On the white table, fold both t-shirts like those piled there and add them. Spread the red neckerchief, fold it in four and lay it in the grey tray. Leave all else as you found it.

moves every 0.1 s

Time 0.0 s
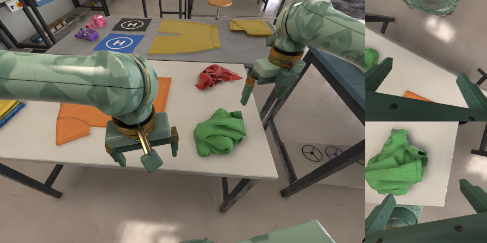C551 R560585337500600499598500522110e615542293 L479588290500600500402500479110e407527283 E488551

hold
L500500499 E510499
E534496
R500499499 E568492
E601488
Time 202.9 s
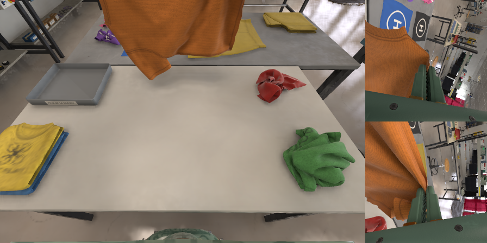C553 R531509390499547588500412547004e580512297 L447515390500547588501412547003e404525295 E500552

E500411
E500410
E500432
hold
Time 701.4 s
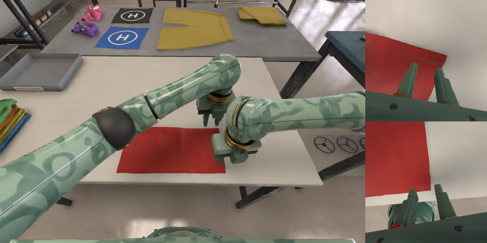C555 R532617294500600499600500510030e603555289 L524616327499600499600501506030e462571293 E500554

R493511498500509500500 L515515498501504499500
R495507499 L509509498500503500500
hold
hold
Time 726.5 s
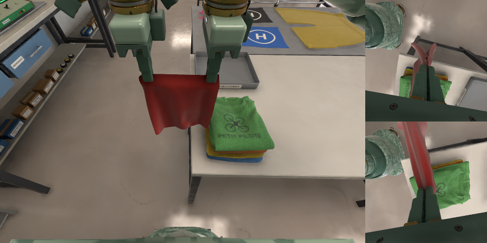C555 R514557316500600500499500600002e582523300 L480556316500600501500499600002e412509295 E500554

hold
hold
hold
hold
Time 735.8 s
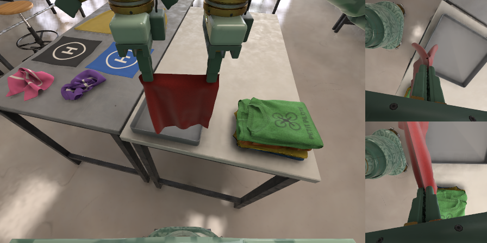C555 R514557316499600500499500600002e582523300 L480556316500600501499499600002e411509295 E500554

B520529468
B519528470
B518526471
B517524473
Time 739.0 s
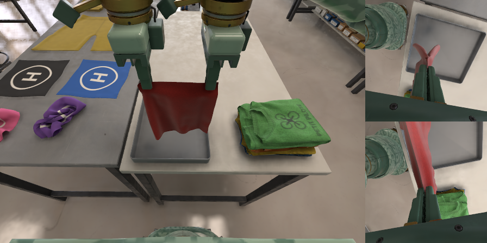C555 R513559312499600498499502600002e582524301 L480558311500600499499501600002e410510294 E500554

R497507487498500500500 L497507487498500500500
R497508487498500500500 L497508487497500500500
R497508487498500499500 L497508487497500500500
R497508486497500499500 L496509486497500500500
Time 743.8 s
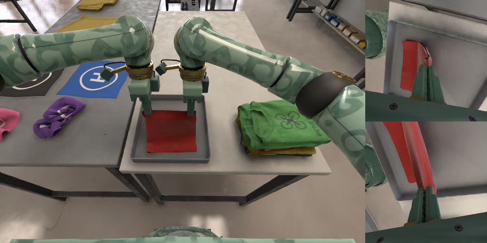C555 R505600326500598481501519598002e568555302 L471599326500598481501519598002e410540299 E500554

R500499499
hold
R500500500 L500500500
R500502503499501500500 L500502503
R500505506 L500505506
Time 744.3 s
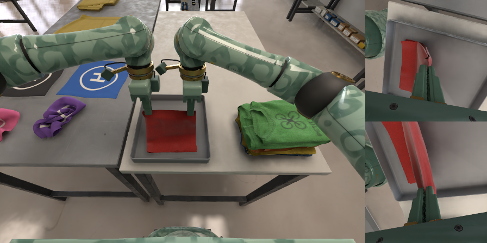C555 R505601327500598481501519598002e567555302 L471600327500598481501519598002e410541299 E500554

R500507507 L500507507
R500507507 L500507507
R500507508 L500507507500500500500
R500507509 L500508508
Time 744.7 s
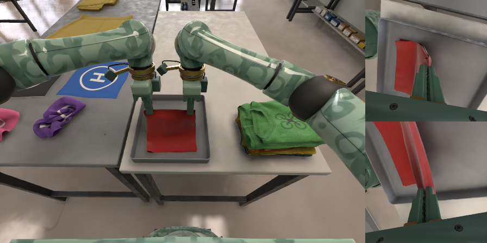C555 R505604330500598480501520598002e565557302 L471603330500598481501519598002e412543300 E500554

R500508509500500501500 L500509509499500500500
R500509509 L500509509
R500509509499500500500 L501509509
R500509509 L501509509
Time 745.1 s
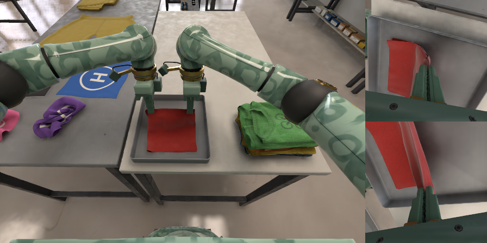C555 R505608334500598479501521598002e562559301 L471607334500598479501521598002e415546301 E500554

R500509509 L500510509
R500510509 L500510509500500500500
R500510509 L500510509
R500511509500500500500 L500510509
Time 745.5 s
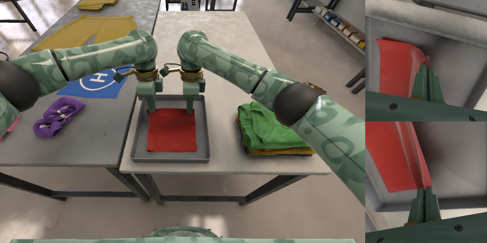C555 R505612338500598479501521598002e559561301 L471612339500598479501521598002e418549301 E500554

R500511509 L500510509500500500500
R500510509 L500510509
R500510509500501500500 L500511509
R500510509 L500510508500500500500
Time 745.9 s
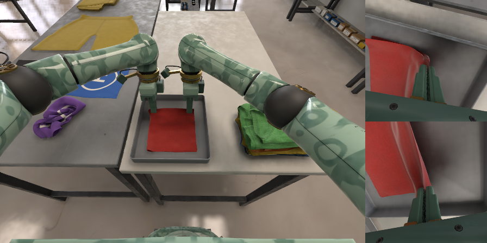C555 R505617342500598478501522598002e554562300 L471616342500598479501521598002e423551302 E500554

R500510508500500500500 L500510508
R500509508 L500509507500500500500
R500509507500500500500 L500510507
R500508507 L500509507500500500500
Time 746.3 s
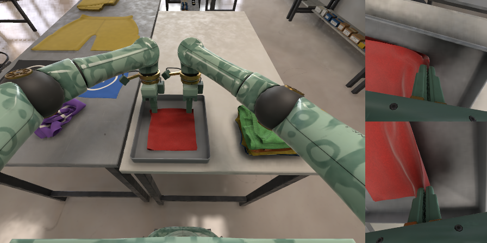C555 R505622346500597477501523597002e548562300 L471621346500598478501522598002e427554302 E500554

R500508507 L500509507
R500508506500500500500 L501508506500500500500
R500508505 L500508505
R500506505 L500506504
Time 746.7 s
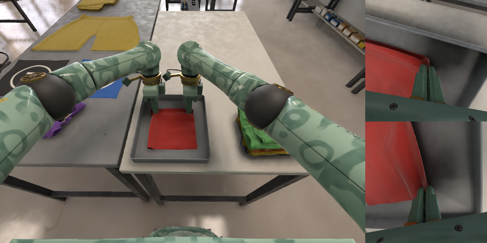C555 R505625348500597477501523597002e542560299 L472624348500597478501522597002e432556302 E500554

R500503503
L500500500500500500500
hold
L500500500
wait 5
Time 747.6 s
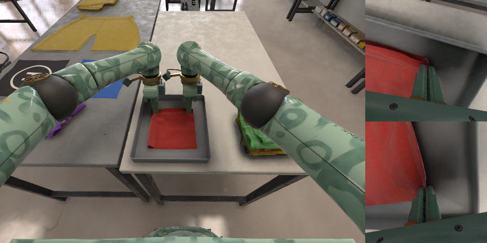C555 R505625349500597477501523597002e540559299 L471625349500597478501522597002e433557302 E500554

L501499501
hold
hold
hold
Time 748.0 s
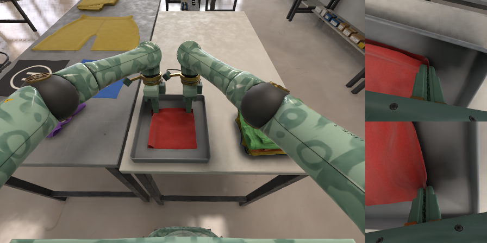C555 R505625349500597477501523597002e540559299 L472625349500597478501522597002e434556302 E500554

R501501499500500500510 L499499500500500500510
R501500499501500500512 L499498500501500500512
R501499500502500500500 L500497500
R501497500502500500506 L500496500502500500506
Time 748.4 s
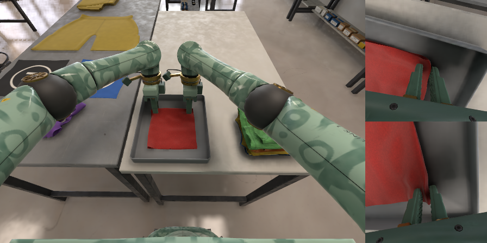C555 R505625349500598479501521598020e542560299 L472624349500598479501521598020e432556302 E500554

L500496500
R500498500501500500500 L499497500501500500500
L500498500
R501499500501500500500 L500499500501500500500
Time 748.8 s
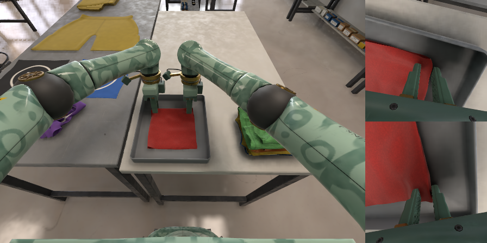C555 R505625349500598480501520598020e544561299 L471623350500598480501520598020e431556302 E500554

R501499499
hold
hold
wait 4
L500500498
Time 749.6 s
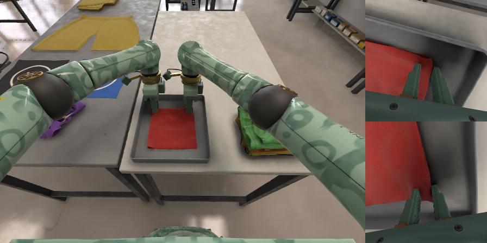C555 R506624349500598481501519598020e545561299 L471623350500598481501519598020e431556302 E500554

hold
L500499499
hold
hold
R499498507503500500500 L501498507503500500500
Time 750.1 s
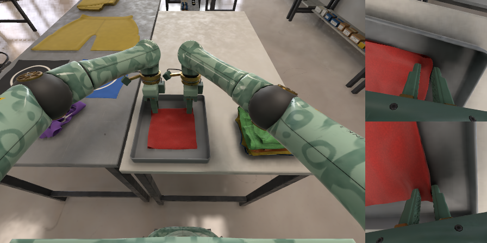C555 R506624349500598481501519598020e545561299 L471623349500598481501519598020e430556302 E500554

R499495514506500500500 L501496513506500500500
R499492512507500500500 L500493512507501500500
R500490506506500500500 L500491507506500500500
R500486501505500500500 L500487503504500500500
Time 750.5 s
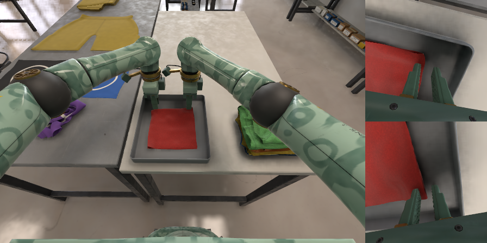C555 R505622354500599489501511599020e546560300 L472621354500599489501511599020e430554302 E500554

R500482499504500500500 L500483500503500500500
R500480497503500500500 L499480498503500500500
R501479497502500500500 L500479497503500500500
R501479496 L500479496
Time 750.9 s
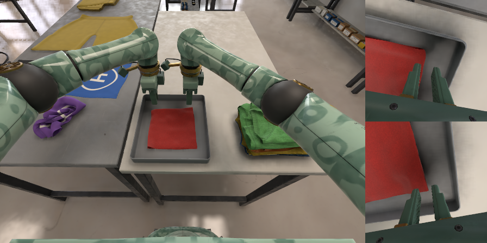C555 R505615353500600494501506600020e552559301 L472615354500600493501507600020e425550302 E500554

R502480496501500500503 L500481495501500500503
R502482494501500500500 L499482495501500500500
R504482493501500500500 L498481494501500500500
R505482492 L497481492
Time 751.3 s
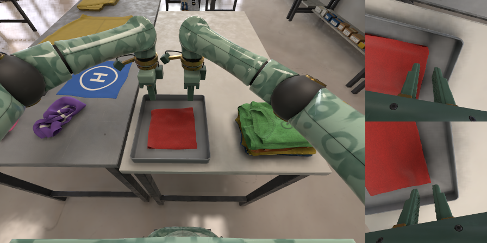C555 R506607351500600496501504600023e557557302 L471607352500600495501505600023e421546302 E500554

R506482491501500500500 L496482491501500500500
R507483489 L495483490
R508483488500500500503 L494483489501500500503
R509484488500500500500 L494484488
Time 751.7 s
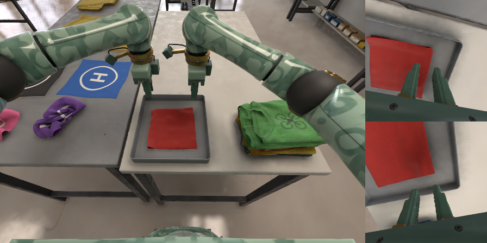C555 R509599347500600497501503600026e564554303 L469598348500600497501503600026e415542301 E500554

R510485487 L493484487
R510486486500500500500 L492485487500500500500
R511486486 L492486486501500500500
R511487486501500500500 L493487486
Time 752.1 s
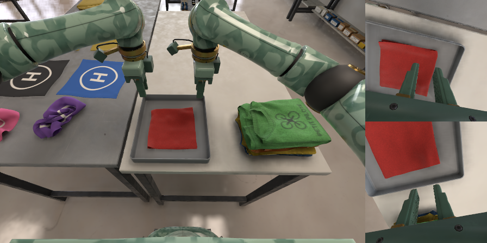C555 R513593342500600498501502600026e572551302 L466592343500600499501501600026e409538299 E500554

R512489485501500500503 L492488485500500500503
R512490485 L492489485500500500500
R511490486 L492490486500500500503
R510491487 L492491487500500500500
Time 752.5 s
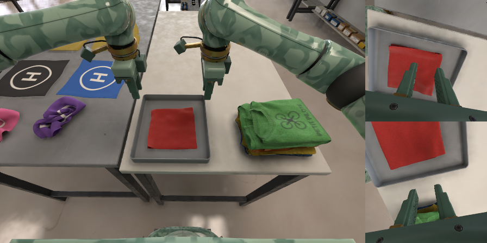C555 R518588336499600500501500600029e580548301 L463588337500600499501501600031e403535296 E500554

R510493488500500500500 L492492488
R507496492 L496495492
hold
L500499499
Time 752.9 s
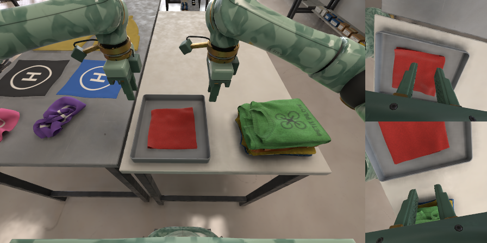C555 R521587333499600500501500600029e584547300 L461586334500600500501500600031e400533295 E500554

hold
hold
hold
R504495495500500500508 L498496495501500500507
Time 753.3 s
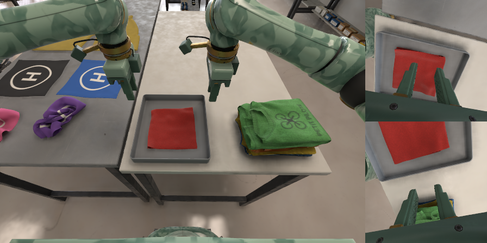C555 R521587333499600500501500600029e584547300 L461585333500600499501501600035e400533295 E500554

R509491490500500500516 L496492490501500500515
R513489486 L495489486
R514489484500500500510e515494494 L494488485500500500509
R515488484 L493488485
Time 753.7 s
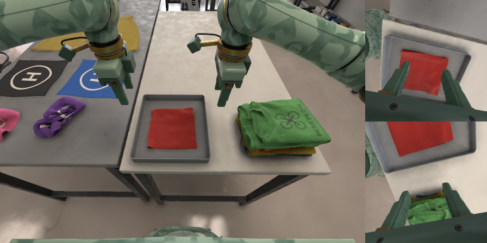C555 R525583328499600500501500600055e590544298 L459582329500600501501499600055e396531292 E500554

R515487484500500499510 L493487484499500500511
R516486483 L493487482
R516486482499500500510 L493486482500500500510
R517486482499500500500 L493486482
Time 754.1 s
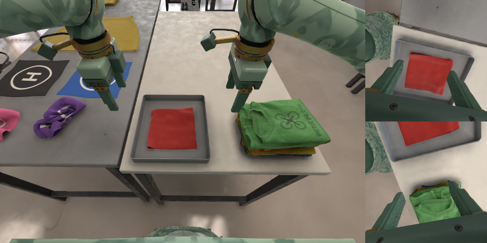C555 R533577320499600500501500600075e597540295 L455576321500600501501499600076e391527288 E500554

R517486482500499499509 L493486483500500501509
R516486482 L493487483
R516486483499500500509 L493487483500500500509
R515487484 L493487484
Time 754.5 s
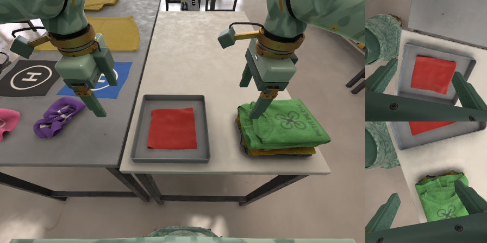C555 R540571313500600500501500600093e605534290 L452571314500600501501499600094e387523284 E500554

R514488485499500500507 L494488485499500500507
R513489486500500499500 L494489486
R511491488 L495491488
R507494492 L497494492
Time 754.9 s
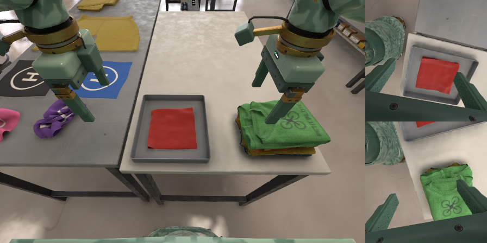C555 R544567308500600501501499600100e610530286 L450567309500600500501500600101e384520281 E500554

hold
hold
hold
hold
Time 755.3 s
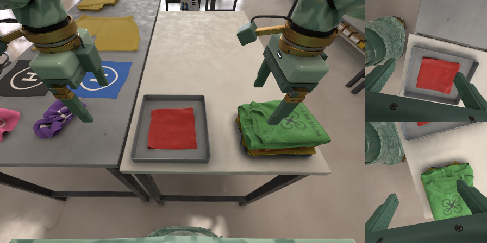C555 R545567308500600500501500600100e611530285 L450566309500600500501500600101e384519280 E500554

hold
hold
hold
hold
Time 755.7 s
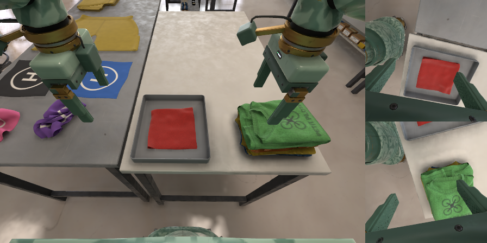C555 R545567308501600500501500600100e611530285 L450566309500600500501500600101e384519280 E500554

hold
hold
hold
hold
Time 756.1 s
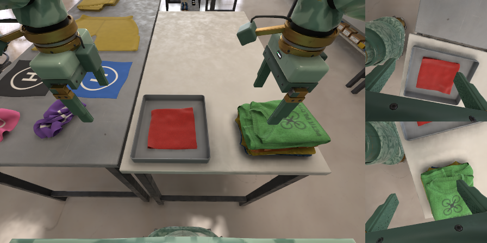C555 R545567308501600500501500600100e611530285 L450566309500600500501500600101e384519280 E500554

done
